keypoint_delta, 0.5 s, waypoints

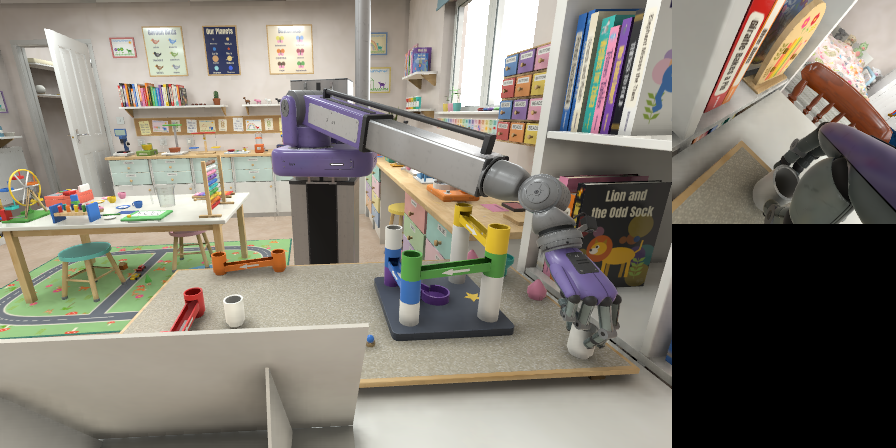R 392 345 480, 0 100 0, 16 0 -99, 29, tips 16 27 121, 24 71 123, 6 70 122, -8 31 75, -18 31 68. Base. Camera 415, -1 30 95, 100 2 0

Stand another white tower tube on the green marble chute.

R482452495502499484497499514t502521493i498488497m500488497r500498493l502499492 B500500500
